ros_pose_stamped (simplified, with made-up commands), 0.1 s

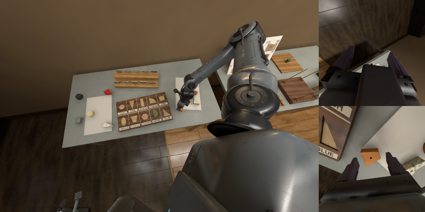R 193 -411 67, 0 0 -100, -11 -99 0, 74. L 409 373 215, 49 17 -85, 83 22 52, 94. Base. Head -60 69. Camera 188 -49 866, 18 -32 -93, -87 -50 0
right_pose: {position: {x: 0.1926, y: -0.4112, z: 0.0666}, orientation: {x: 0.999, y: -0.053, z: -0.002, w: 0.001}}
right_gripper: {position: 0.0741}
left_pose: {position: {x: 0.4087, y: 0.3728, z: 0.2149}, orientation: {x: 0.584, y: 0.765, z: 0.225, w: 0.151}}
left_gripper: {position: 0.0940}
base: {forward: 0.0000, left: 0.0000, turn_left: 0.000}
head: {pan: -1.048, tilt: 1.198}

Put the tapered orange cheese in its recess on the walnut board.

right_pose: {position: {x: 0.1895, y: -0.4124, z: 0.0654}, orientation: {x: 0.999, y: -0.048, z: -0.002, w: 0.001}}
left_pose: {position: {x: 0.4090, y: 0.3731, z: 0.2151}, orientation: {x: 0.584, y: 0.765, z: 0.226, w: 0.151}}
